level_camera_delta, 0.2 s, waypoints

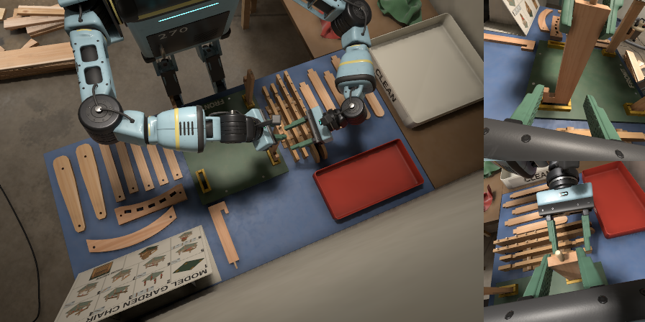R 139 895 360, 67 69 26, 37 0 -93, 35. L 191 976 369, -84 48 -23, -26 2 97, 60. Base. Camera 1112, 3 96 28, 100 -3 0

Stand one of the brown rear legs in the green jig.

R501509500500500500490 L500500500
